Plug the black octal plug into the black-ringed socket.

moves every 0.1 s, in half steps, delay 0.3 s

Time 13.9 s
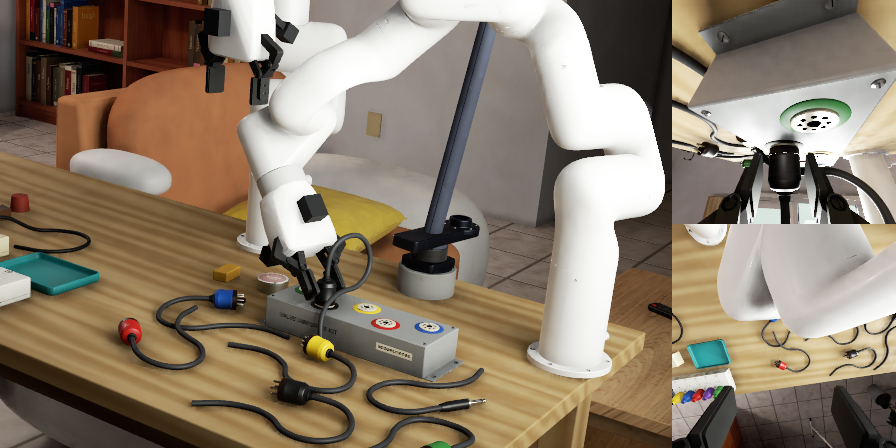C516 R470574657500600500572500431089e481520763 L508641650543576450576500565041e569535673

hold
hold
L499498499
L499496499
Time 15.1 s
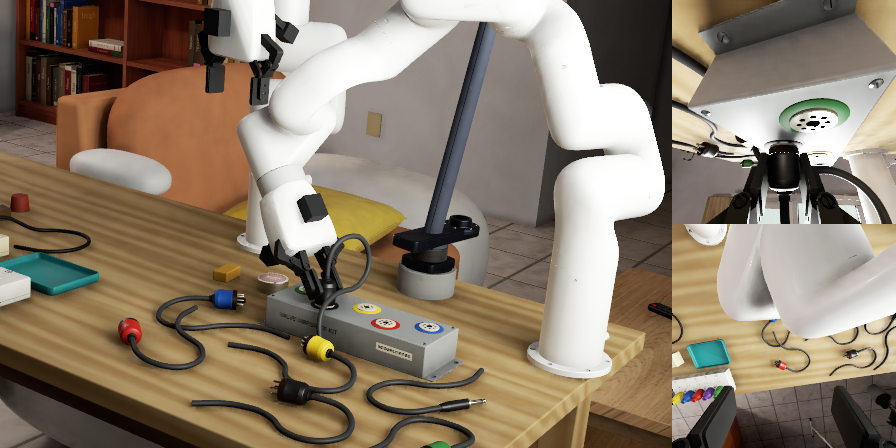C516 R470574657500600500572500431089e481520763 L508641650543576451575500566032e569534673

L489484514e507510524
Le512516540
L500500500e513520547
L496490504500500500504e513518538
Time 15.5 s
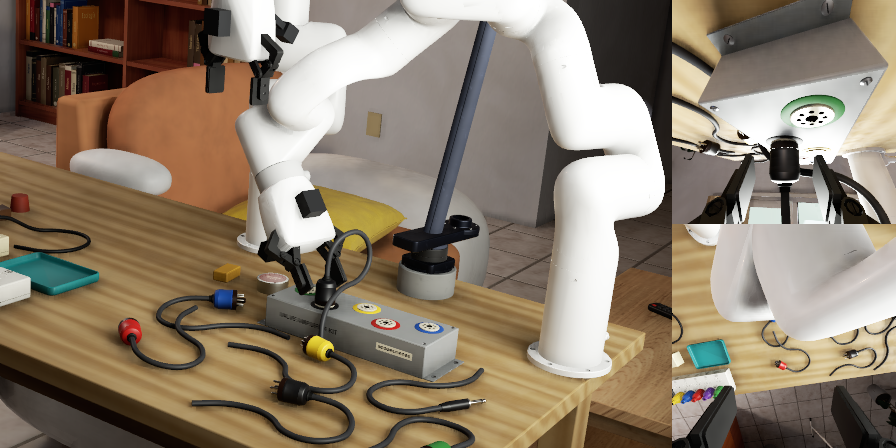C516 R470574657500600500572500431089e481520763 L507639651543576451575500566061e570535673

L480464523
L469446534
L475458528e499512516
Le503520528
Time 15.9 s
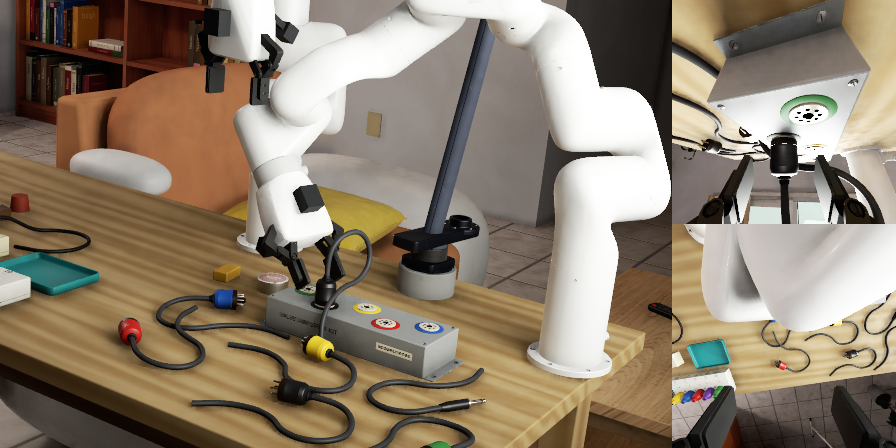C516 R470574657500600500572500431089e481520763 L506638652543576451575500566061e572538681

L493490507499500499504e506526537
L478462523e502534541
L469444537e497538540
L471446538e492528526
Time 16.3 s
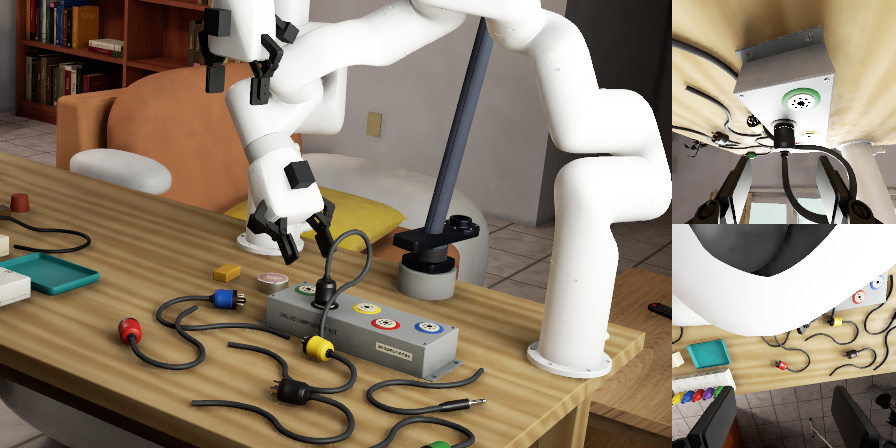C516 R470574657500600500572500431089e481520763 L502631657543576451576500566065e572540684

L482468521
L490484510
L497496503
hold
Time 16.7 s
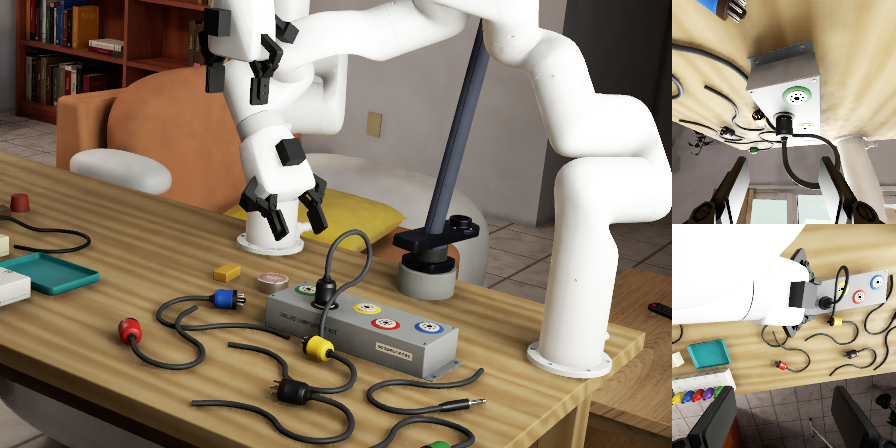C516 R470574657500600500572500431089e481520763 L497622662542576450576500565069e572546690

hold
hold
hold
hold
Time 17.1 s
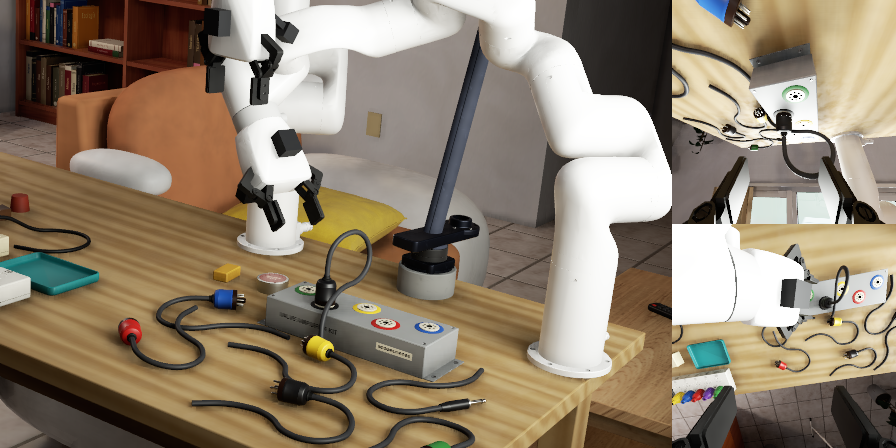C516 R470574657500600500572500431089e481520763 L496620664543576451576500565069e571547690

hold
hold
hold
hold
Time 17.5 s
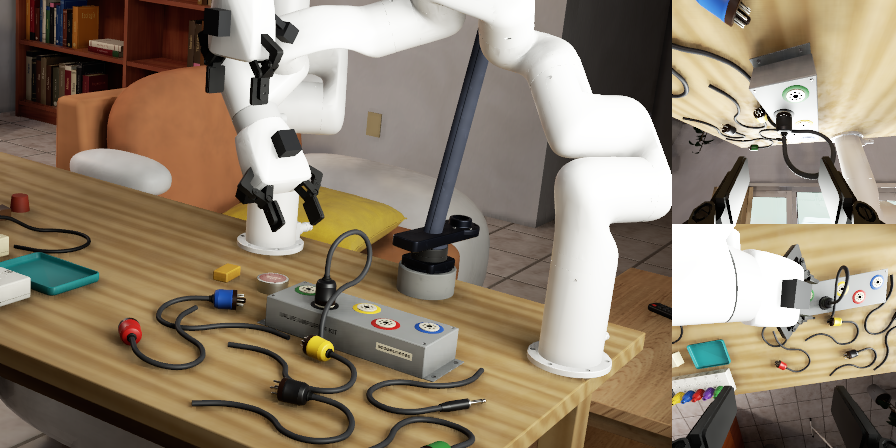C516 R470574657500600500572500431089e481520763 L496620664543576451576500566069e571547690

hold
hold
hold
hold
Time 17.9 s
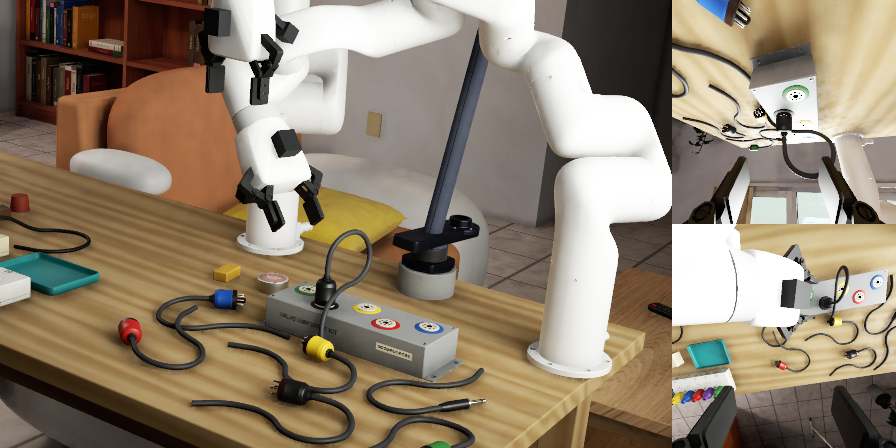C516 R470574657500600500572500431089e481520763 L496620664543576451576500566069e571547690

done
